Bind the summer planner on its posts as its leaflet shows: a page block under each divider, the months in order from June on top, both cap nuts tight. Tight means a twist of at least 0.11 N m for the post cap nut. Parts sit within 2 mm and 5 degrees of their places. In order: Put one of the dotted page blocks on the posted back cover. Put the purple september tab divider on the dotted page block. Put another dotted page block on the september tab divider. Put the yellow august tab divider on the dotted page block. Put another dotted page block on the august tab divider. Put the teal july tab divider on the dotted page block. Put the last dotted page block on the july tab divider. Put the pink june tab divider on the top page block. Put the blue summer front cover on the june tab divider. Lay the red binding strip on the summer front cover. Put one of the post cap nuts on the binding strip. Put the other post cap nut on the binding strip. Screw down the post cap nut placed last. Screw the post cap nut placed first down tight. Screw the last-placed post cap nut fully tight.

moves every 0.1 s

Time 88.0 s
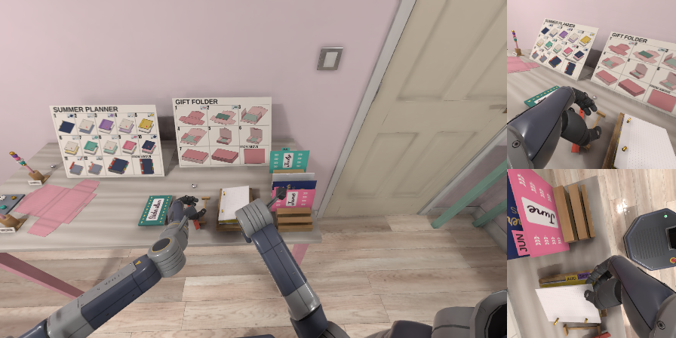C545 R496649343456554572552580471006t513536624i521558625m500556625r490543556l478542551e538633255 L454645350542565563576513436029t515475624i524431625m506431625r490460566l479461559e397614246

R512496487496500496500
R515480489502494496500
R515463492506488495500t501499500i501499500m502502500r500499504l500500503
R515456494508485494500i501500500m503502500r500499504l501499503
R516456495509484494500m502502500r500500504
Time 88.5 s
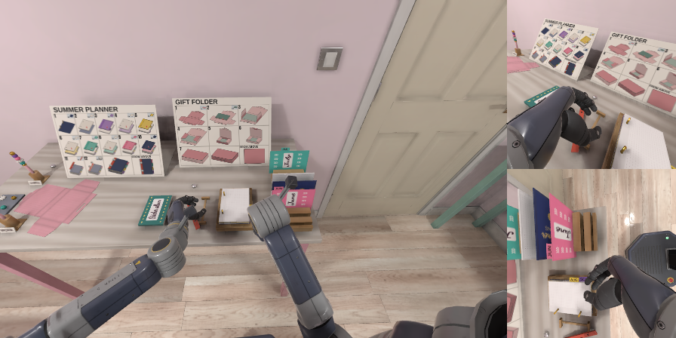C545 R504633339448553567564576488009t514535624i523559625m504558625r490541561l478540554e540634255 L454645350542565563576513436029t515475624i524431625m506431625r490460566l479461559e397614246

R517461498508484494500t501500500m502502500r500501503l501498503
R519466501508485495500m502501500r500500502l501499503
R521471505509485495500t501500500r500500502l501499503
R524477509509484494500i501500500r500500502
R527484513508484494500r500500502l500500502
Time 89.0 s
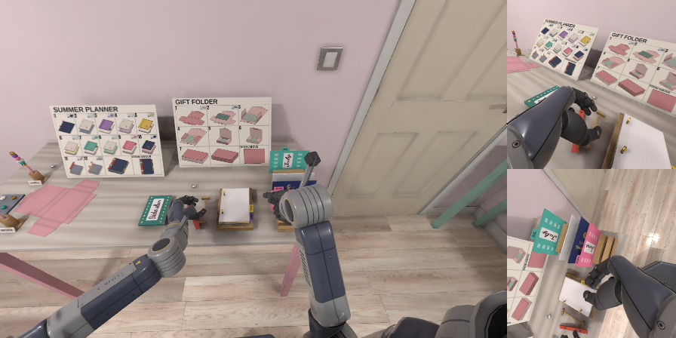C545 R514617341435550557570568520010t515535624i524559625m506559625r490541565l479538558e540633258 L454645350542565563576513436029t515475624i524431625m506431625r490460566l479461559e397614246

R528489516508484495500r500499501
R530494520509484495500r500499501
R531497522509484494500
R531499523508485494500
R531499523508485494500
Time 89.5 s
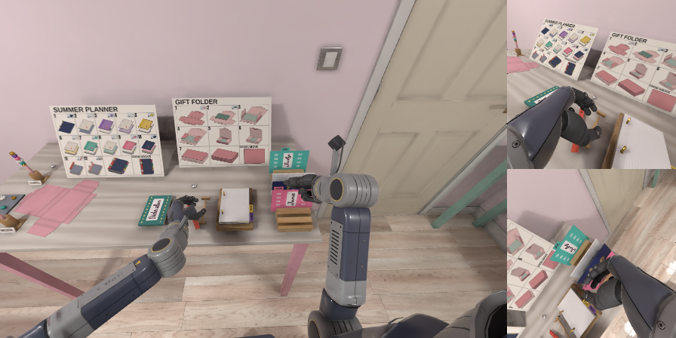C545 R530615353425550543566556551010t515535624i524559625m506559625r490540566l479539559e543633263 L454645350542565563576513436029t515475624i524431625m506431625r490460566l479461559e397614246

R532499523509484494500
R532499523509484494500
R532499523509485495500
R532499523509485495500
R531499523508484494500
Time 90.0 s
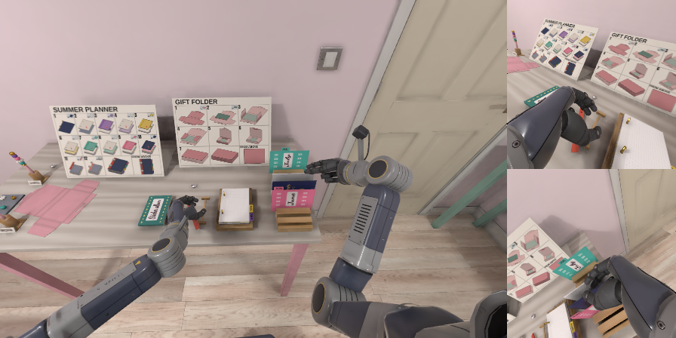C545 R547615366419552527551539577010t515535624i524559625m506559625r490540566l479539559e547629276 L454645350542565563576513436029t515475624i524431625m506431625r490460566l479461559e397614246

R531499523508484494500
R529500524509485494500
R526502525509485494500
R521504526509485494500
R516506529509485494500
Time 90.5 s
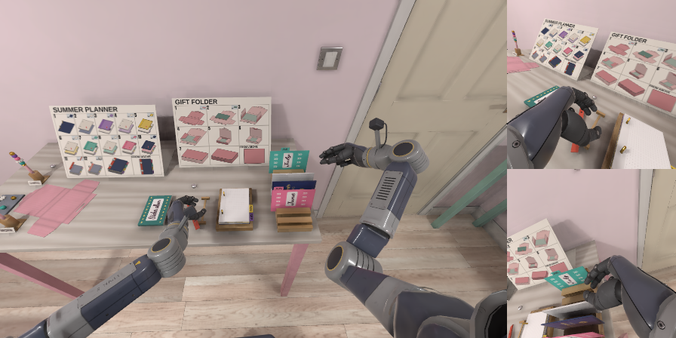C545 R561616380419557511527521594010t515535624i524559625m506559625r490540566l479539559e556619291 L454645350542565563576513436029t515475624i524431625m506431625r490460566l479461559e397614246

R507510532508485494500
R500514533508486494500
R495515531507488495500
R493513526506490495500
R494509517504494496500
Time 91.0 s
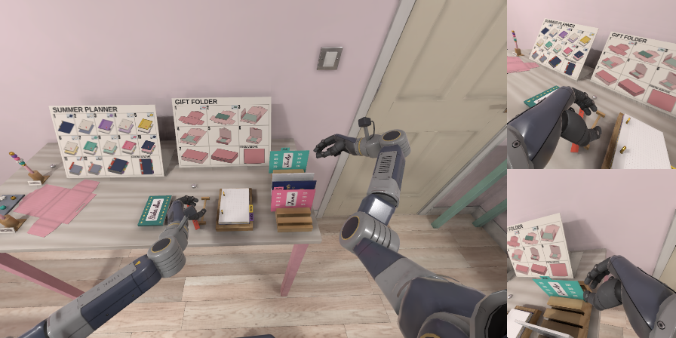C545 R561623395423563500506508599010t515535624i524559625m506559625r490540566l479539559e564607303 L454645350542565563576513436029t515475624i524431625m506431625r490460566l479461559e397614245

R496505509502497498500
hold
hold
R499500499
hold
hold
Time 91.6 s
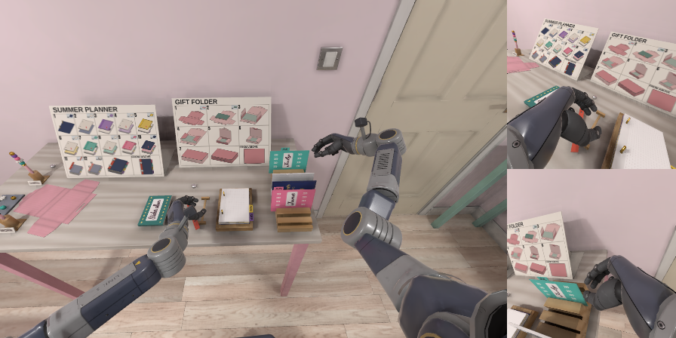C545 R560625398424565499503506600010t515535624i524559625m506559625r490540566l479539559e565604304 L454645350542565563576513436029t515475624i524431625m506431625r490460566l479461559e397614245

hold
R492499498
R485499498500501499500
R483499498
R485500498
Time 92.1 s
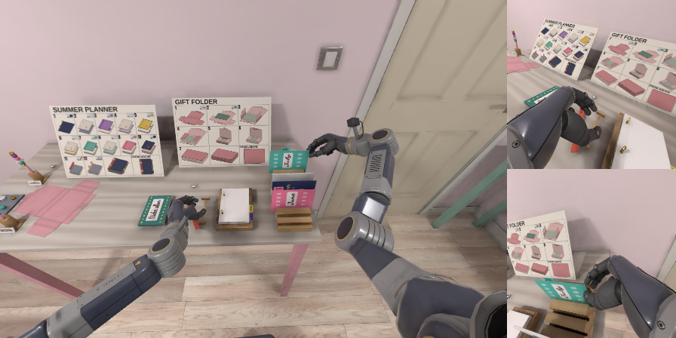C545 R555625397424565499505506600010t515535624i524559625m506559625r490540566l479539559e562607303 L454645350542565563576513436029t515475624i524431625m506431625r490460566l479461559e397614245

R488500498
R490499498
R494499499
hold
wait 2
Rt500505500i500495500m500496500
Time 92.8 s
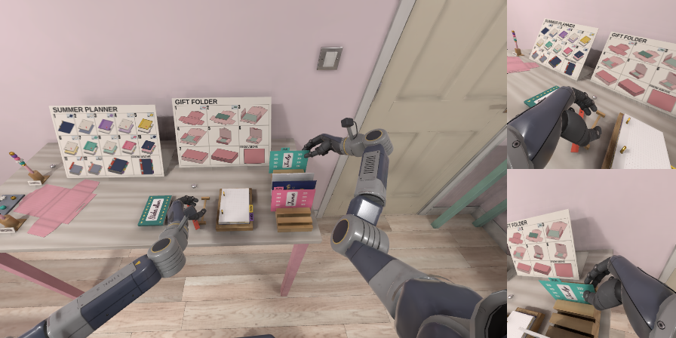C545 R551625397424565499504506600010t515535624i524559625m506559625r490540566l479539559e559608302 L454645350542565563576513436029t515475624i524431625m506431625r490460566l479461559e397614245

hold
Ri500495500m500496500
Rt500504500i500495500m500496500
R500498499t500504500m500496500
R500496499t500500499m500498500
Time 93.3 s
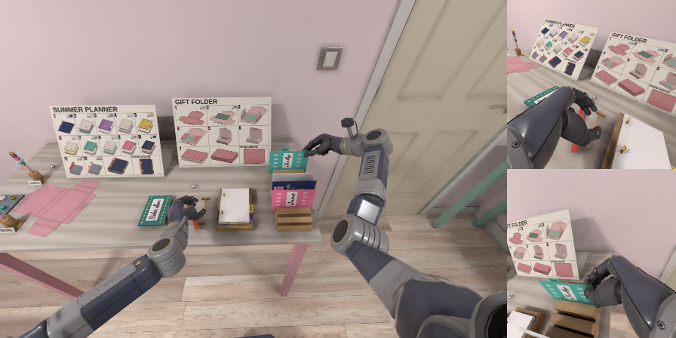C545 R551625397424565499504506600000t515539625i525553626m506554625r490540566l479539559e559608302 L454645350542565563576513436029t515475624i524431625m506431625r490460566l479461559e397614245

R500495499t501512495i498494497m500496497r500500499l500501499
Rt503524489i496489495m499491494r500500497l501501498
Rt504532484i496486493m499488492l501500497
Rt504530485i496486493m499488493r500500497l501500497
Rr500500497
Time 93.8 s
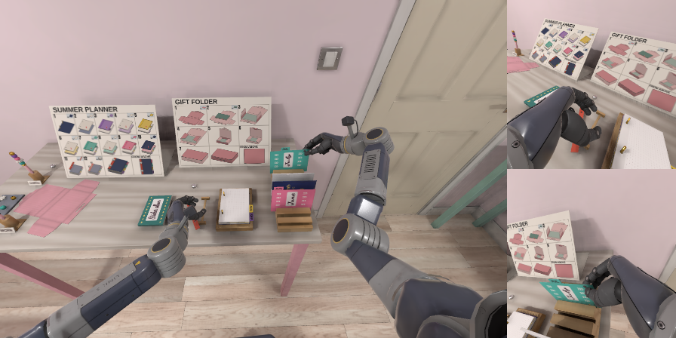C545 R551624397424565499504506600000t515541624i525551625m505552624r490540563l479539556e559608303 L454645350542565563576513436029t515475624i524431625m506431625r490460566l479461559e397614245

R500493499r500500497l500500498
R500481500i496485493r500500497l500500498
R499468501
R499456503r500501497l500501498
R499451504i502483492m501489494l500501498
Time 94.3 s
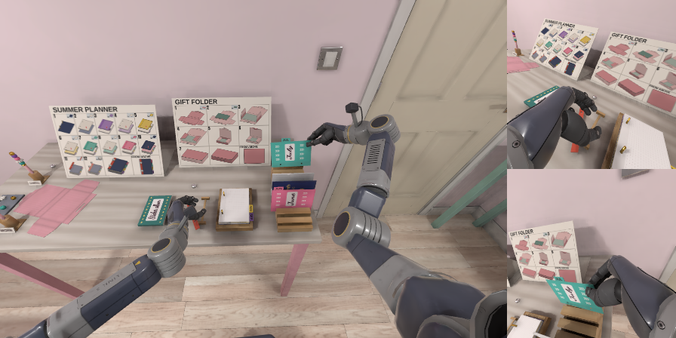C545 R551611398424565499505506600000t514542623i517553625m504551623r490540559l479540553e560603306 L454645350542565563576513436029t515475624i524431625m506431625r490460566l479461559e397614245

R499450503
R494458498498503502500t504528486i502482492r500501498l500501499
R487473489494508506500
R481490482491511508500i499484492l500501499e479515493
R479503478490513509500t502528486r499501499e476522487
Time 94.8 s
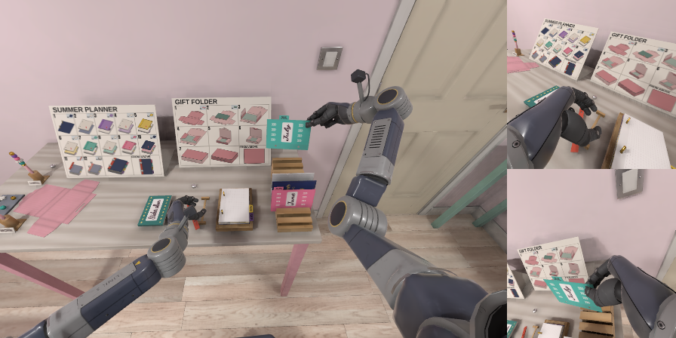C545 R546593395420560503514515598000t515542623i520553625m506552624r490542556l478541551e556600308 L454645350542565563576513436029t515475624i524431625m506431625r490460566l479461559e397614245

R479509477490513509500
R480511477491512510500
R480512477491512510500
R479512478490513509500
R479511478490513509500
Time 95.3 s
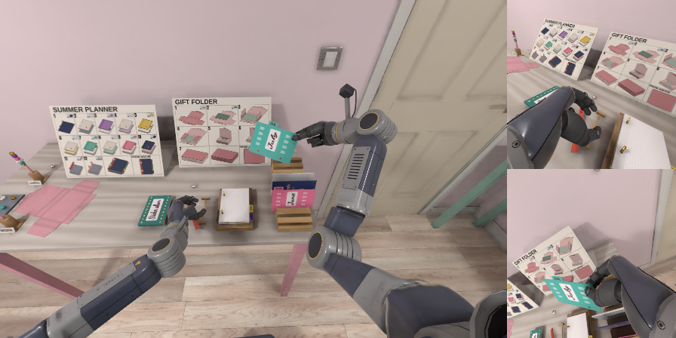C545 R534599384413547515534536587000t515542623i520553625m506552624r490542556l478542551e544614297 L454645350542565563576513436029t515475624i524431625m506431625r490460566l479461559e397614246

R479511477490512509500
R479511477490512509500
R479511477490512509500
R479511477490512509500t501528486i500483492r500501500
R479511477491513509500
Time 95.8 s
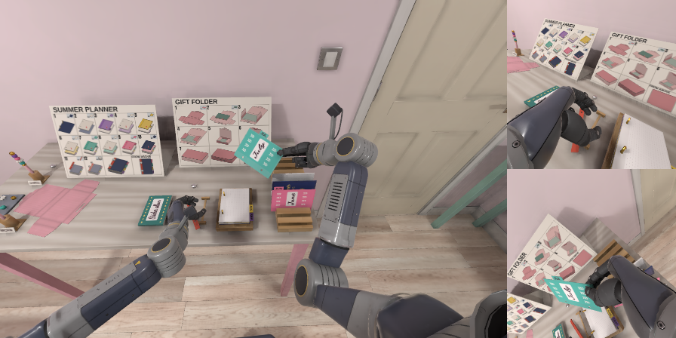C545 R522605372411535529545558568000t515542623i519553625m506552624r490542556l478542551e537623283 L454645350542565563576513436029t515475624i524431625m506431625r490460566l479461559e397614246

R479511477491513509500
R479511477490512510500i501482491
R479511478490512510500
R479511478490513509500
R479511477490513509500t500528486i499485493
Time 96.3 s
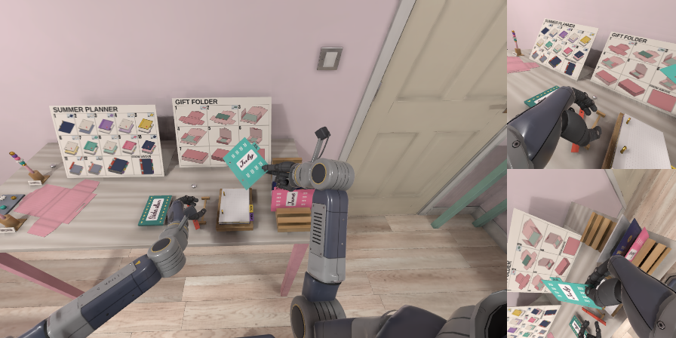C545 R510611361415527545547577544000t515542623i521552625m507552624r490543556l478542551e534629268 L454645350542565563576513436029t515475624i524431625m506431625r490460566l479461559e397614246

R479511477490512509500
R480513478490512509500
R480515478490513509500
R481517479491513509500
R483521481491513509500
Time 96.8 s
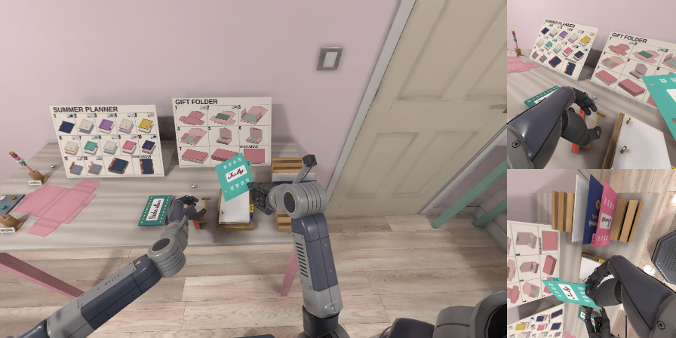C545 R499619349424523561541590517000t514542623i521552625m507552624r490543556l478542551e537633255 L454645350542565563576513436029t515475624i524431625m506431625r490460566l479461559e397614246

R486527485490512509500
R490535489491511509500
R495539493492510508500
R499537496493509506500
R500529498495506504500
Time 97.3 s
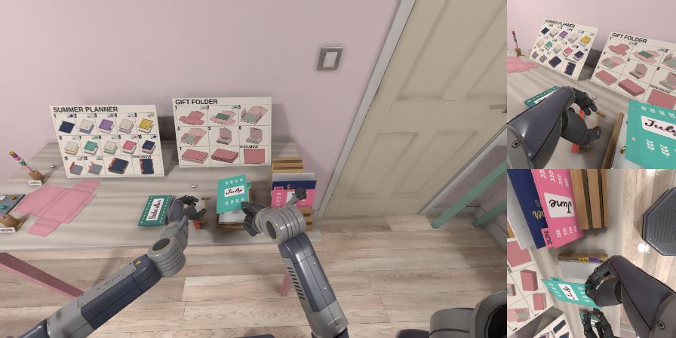C545 R494637345435523572528596495000t514542623i521552625m507552624r490543556l478542551e546635247 L454645350542565563576513436029t515475624i524431625m506431625r490460566l479461559e397614246

R500518499497503503500
R501508499
R502503499500501500500
R501500499
hold
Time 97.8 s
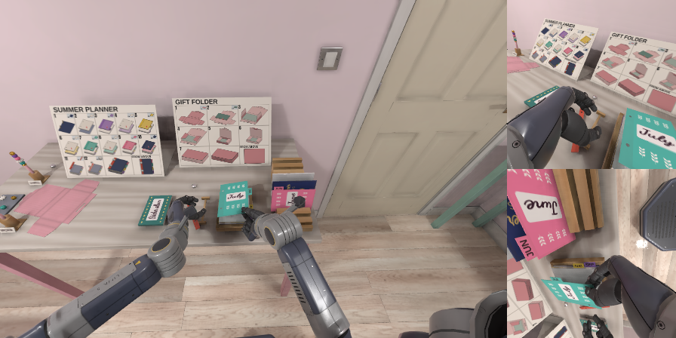C545 R495643345437523574525596491000t514542623i521552625m507552624r490543556l478542551e548635245 L454645350542565563576513436029t515475624i524431625m506431625r490460566l479461559e397614246

hold
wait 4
R502499500
hold
R501499499t499528486m498488493
hold
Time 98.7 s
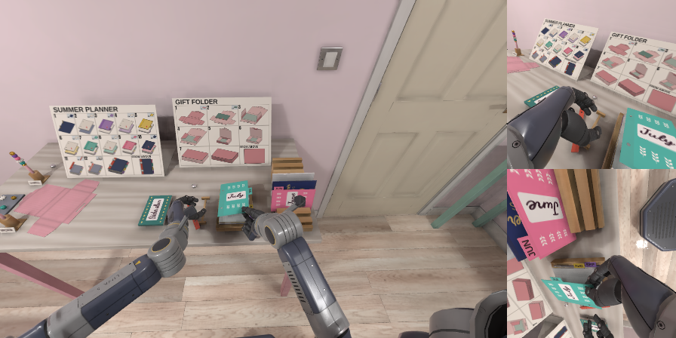C545 R495642345437523574525596492000t514542623i521552625m505552624r490543556l478542551e548635246 L454645350542565563576513436029t515475624i524431625m506431625r490460566l479461559e397614246

R500501499501500500500m500489495
R501505499504501500500m504495498
R502508499506502500500
R502506499505501500500t501527486m501489493
R501504499502500500500t501526487m500485492
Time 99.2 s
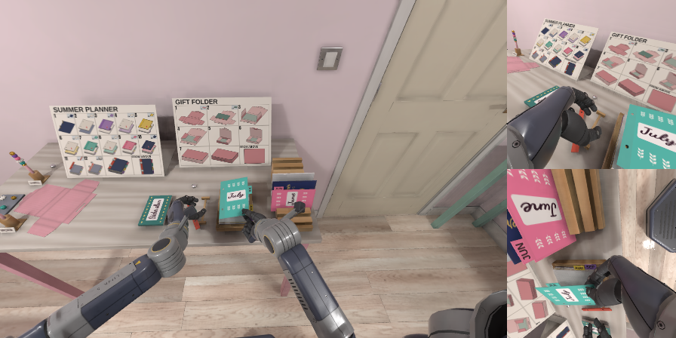C545 R495645345438518576526597497000t512543623i521552625m506555625r490543556l478542551e552635243 L454645350542565563576513436029t515475624i524431625m506431625r490460566l479461559e397614246

R500504499500500499500m499484491
R500504499500500498500
R499502499499500495500m500486493
R499499499497500492500
R498497500497500492500m501488494
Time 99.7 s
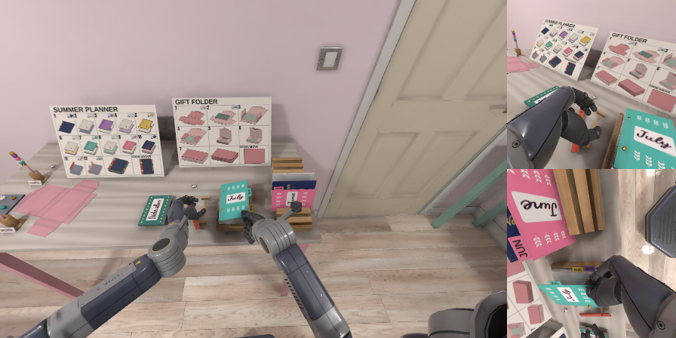C545 R495647345440525576533594495000t511543623i521552625m501553625r490543556l478542551e550635244 L454645350542565563576513436029t515475624i524431625m506431625r490460566l479461559e397614246

R498497500498501493500m504492496
R498497499498500495500
R499498499499500497500m501487493
Rt502525487m500484490
hold
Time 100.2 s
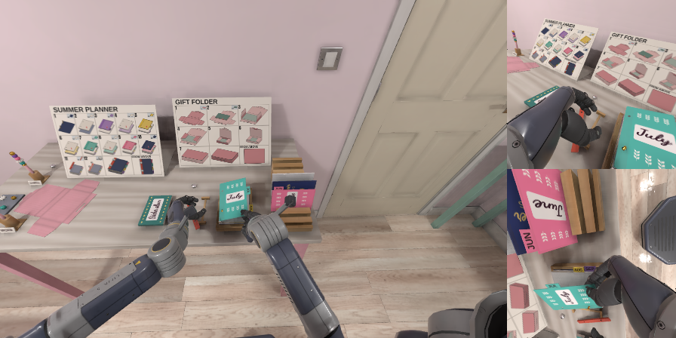C545 R494646345443531576540591493000t511543623i521552625m503554625r490543556l478542551e546635247 L454645350542565563576513436029t515475624i524431625m506431625r490460566l479461559e397614246

Rm502487493
Rt503526487m503489495
hold
Rm500485491
Rt502525488m499483490
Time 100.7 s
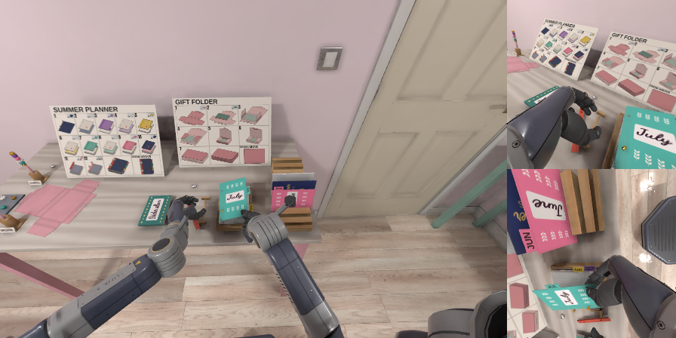C545 R494646345442531576540591493000t512543623i521552625m506554625r490543556l478542551e546635247 L454645350542565563576513436029t515475624i524431625m506431625r490460566l479461559e397614246

hold
hold
R499500497500503500500
R498500496500505500500
R498500496500504500500
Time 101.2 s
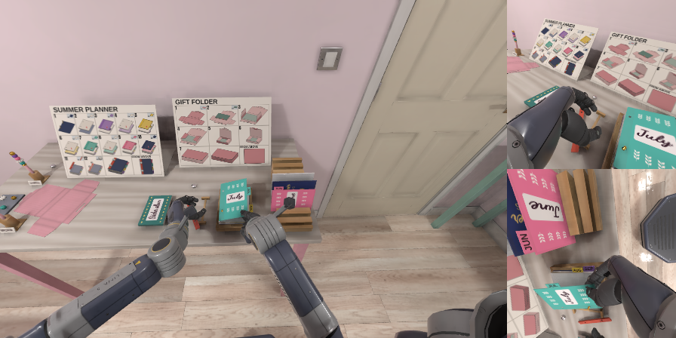C545 R494646345445531578540591491000t512543623i521552625m506554625r490543556l478542551e546635247 L454645350542565563576513436029t515475624i524431625m506431625r490460566l479461559e397614246

R499500497500502500500t503526487i499486494
R500500499500501500500
R500500500
Ri498488495m499484490
hold
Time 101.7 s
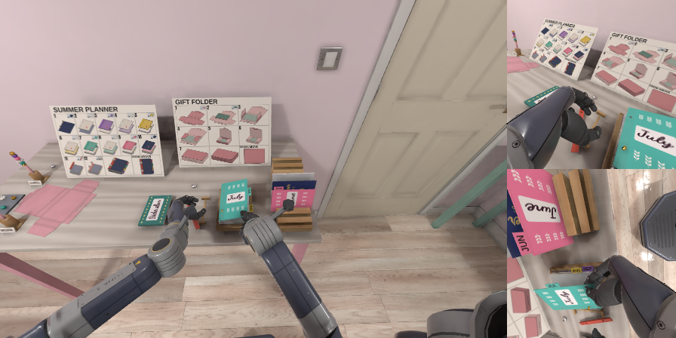C545 R494646344447531579540591490000t513543623i523552625m506554625r490543556l478542551e546635247 L454645350542565563576513436029t515475624i524431625m506431625r490460566l479461559e397614246

hold
hold
R500501500t503525488i498488495
hold
R500500499
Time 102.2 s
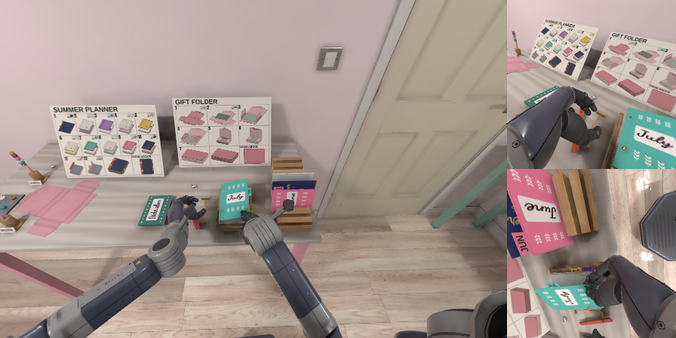C545 R494646344447531579540591490000t513543623i524552625m506554625r490543556l478542551e546635247 L454645350542565563576513436029t515475624i524431625m506431625r490460566l479461559e397614246

Ri497490496
hold
hold
R499498500494501495500t501513495i499494498m499491496
R499497500488503491500t500499500i501499500m500499500
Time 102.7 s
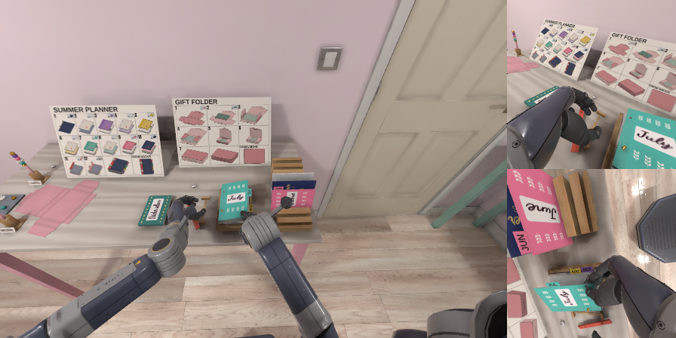C545 R494646344449536578542590487000t513543623i523553626m506554625r490543556l478542551e543635248 L454645350542565563576513436029t515475624i524431625m506431625r490460566l479461559e397614246

R499498499487505489500t500498500i501501500m500501500
R500501498487505489500t500497500i500502499m500502499
R502502496487504490500t500497500i500505500m500504499
R505502494489504491500t500494500i501508500m500506499r500499502l500499501
R509501489493503494500t501493501i500506500r500500504l501497503
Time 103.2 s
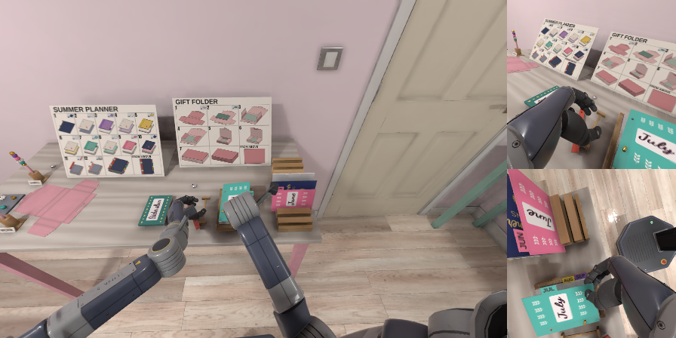C545 R495648342465563569557573462008t513536624i525560626m506560625r490542557l478541552e529631257 L454645350542565563576513436029t515475624i524431625m506431625r490460566l479461559e397614246

R512498486496501496500t501495501r500499505l501498505
R514485488501494496500t501498501i499500500m500500501r500499503l501499503
R514472492505488496500r500497504l500500502
R515466494507485496500t501500500r500498503l500500502
R515466495507484496500r500498503
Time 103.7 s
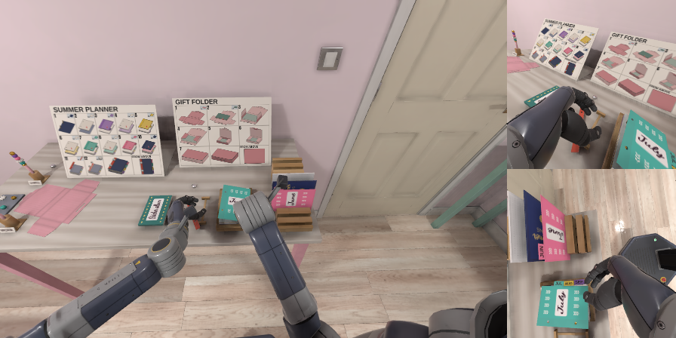C545 R502636337458562566568570478013t514533625i524561626m506561626r490540563l478539556e533632255 L454645350542565563576513436029t515475624i524431625m506431625r490460566l479461559e397614246

R515469496507485496500r500500502
R517472498508485496500r500500502l501500502
R519476501508485495500
R521481503508485495500
R523485506507484496500l500500501
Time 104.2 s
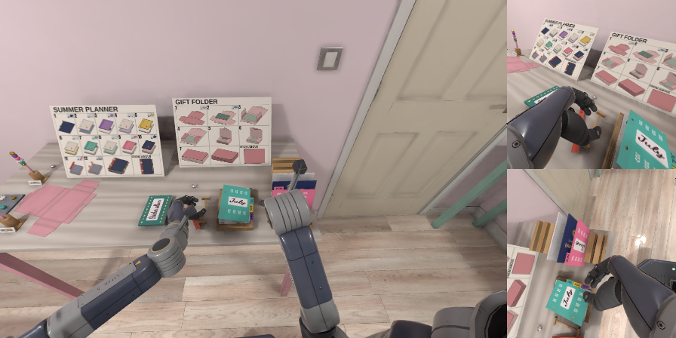C545 R512623337444557560576565509013t515533624i524561626m506561626r490540566l479539559e537633255 L454645350542565563576513436029t515475624i524431625m506431625r490460566l479461559e397614246

R525488508507484496500
R527492510508485496500
R529495511508485496500
R529497513508485496500
R530499514508485495500
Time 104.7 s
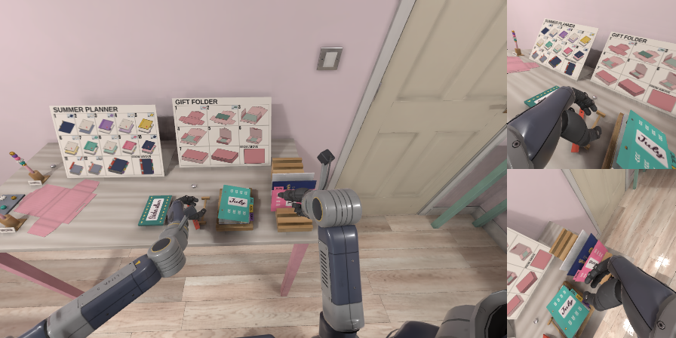C545 R526619344432554549573556540013t515533624i524561626m506561626r490540566l478539559e543634254 L454645350542565563576513436029t515475624i524431625m506431625r490460566l479461559e397614246

R530500514507484495500
R530500514507484496500
R530499514508485496500
R530499514508485495500e496496519
R529499514508485495500
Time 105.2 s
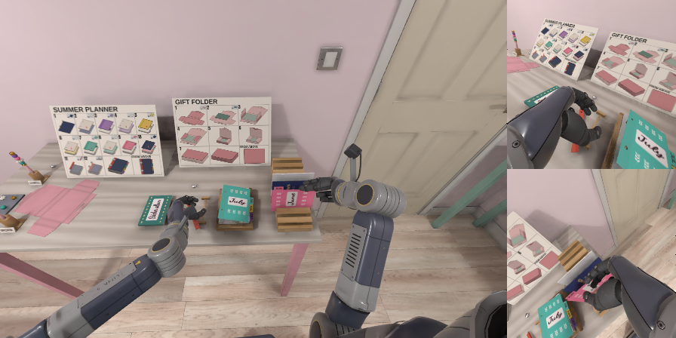C545 R542619352424554535561542567013t515533624i524561626m506561626r490540566l478539559e543633260 L454645350542565563576513436029t515475624i524431625m506431625r490460566l479461559e397614246

R528500515507484496500
R530500515507484495500
R529499514508485495500
R527501514508485495500
R524503515507485495500
